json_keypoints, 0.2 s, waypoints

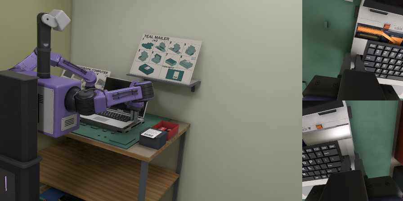R 575 -230 876, 0 1 -100, 1 -100 -1, 14. L 573 115 877, 1 0 -100, 1 -100 0, 14. Base. Camera -1002 -1055 1486, 88 40 -26, 44 -89 10
{"right": {"points": [574.9, -231.0, 996.0, 575.3, -213.0, 876.1, 575.7, -247.3, 875.8]}, "left": {"points": [571.6, 115.4, 997.2, 572.7, 97.8, 877.2, 572.4, 132.0, 877.1]}, "base": [0.0, 0.0, 0.000]}

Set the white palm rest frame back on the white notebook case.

{"right": {"points": [578.3, -231.3, 996.3, 578.5, -220.4, 876.3, 578.7, -240.8, 876.2]}, "left": {"points": [576.3, 114.9, 997.0, 576.8, 104.7, 877.0, 576.6, 125.1, 877.0]}, "base": [0.0, 0.0, 0.001]}
